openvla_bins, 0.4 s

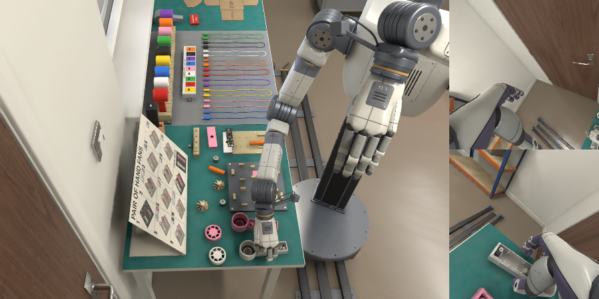R 148 332 1389, -2 60 80, 12 80 -59, 52, tips 15 13 124, 23 80 125, 7 80 125, -10 40 66, -22 39 60. L 228 -9 743, -2 60 80, 41 -72 55, 96, tips 15 12 123, 21 -106 124, 4 -106 125, -13 -107 122, -28 -104 102. Base. Camera 1342, 2 -60 -80

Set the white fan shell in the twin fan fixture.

128 130 131 128 128 128 123 128 133 128 128 124 128 128 125 128 128 128 128 128 128 128 128 128 128 128 128 128 255 128 128 128 128 128 128 128 128 128 128 128 128 128 128 128 128 128 128
